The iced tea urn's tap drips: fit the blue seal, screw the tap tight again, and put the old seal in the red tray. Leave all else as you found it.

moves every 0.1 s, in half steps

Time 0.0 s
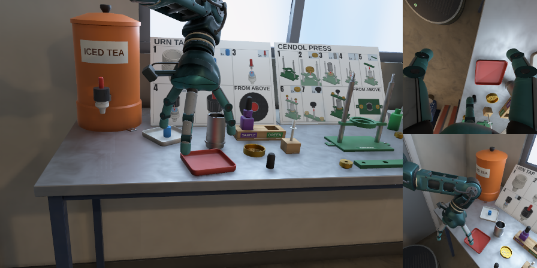C519 R500554407500600500516500599148t500416653i573542653m427542653e470475371

hold
B505500503
B518500509
B531500515
B536501518
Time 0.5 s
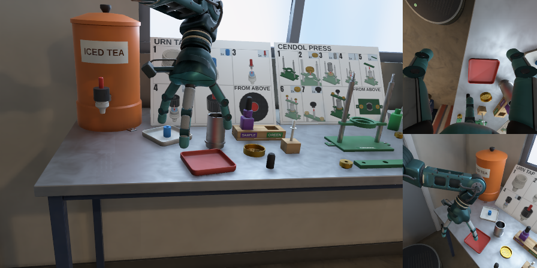C519 R498554416500600501514499599148t500416653i573542653m427542653e469475378

B529500515
B514500509
B502500511
B499500522
B499500527
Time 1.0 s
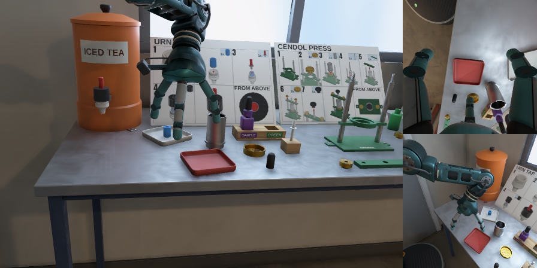C519 R492554425500600500507500600148t500416653i573542653m427542653e466475388

R498498499 B499500520
hold
hold
hold
hold
